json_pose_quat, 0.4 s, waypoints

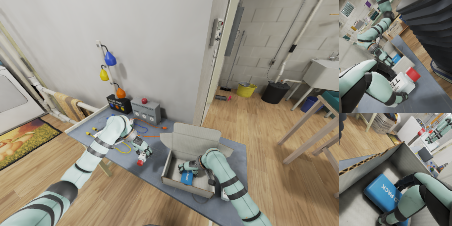R 402 -52 17, 0 0 -100, 19 98 0, 66, tips 12 0 105, 18 78 106, 3 78 105. L 418 177 130, 0 0 -100, 17 99 0, 28, tips 13 -18 105, 18 -59 105, 4 -59 105. Base. Camera 125 11 646, 78 9 -62, 11 -99 -1
{"right": {"position": [0.402, -0.052, 0.017], "rotation": [0.001, 0.093, 0.996, -0.002], "gripper": 0.066, "thumb": [0.012, 0.000, 0.105], "index": [0.018, 0.078, 0.106], "middle": [0.003, 0.078, 0.105]}, "left": {"position": [0.418, 0.177, 0.130], "rotation": [0.001, -0.086, -0.996, 0.001], "gripper": 0.028, "thumb": [0.013, -0.018, 0.105], "index": [0.018, -0.059, 0.105], "middle": [0.004, -0.059, 0.105]}, "base": [0.000, 0.000, 0.000]}

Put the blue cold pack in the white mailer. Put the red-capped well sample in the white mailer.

{"right": {"position": [0.402, -0.053, 0.069], "thumb": [0.013, 0.001, 0.105], "middle": [0.003, 0.077, 0.105]}, "left": {"position": [0.417, 0.126, 0.129], "rotation": [0.001, -0.084, -0.996, 0.001], "gripper": 0.013, "thumb": [0.013, -0.032, 0.102], "index": [0.017, -0.050, 0.103], "middle": [0.004, -0.054, 0.103]}}
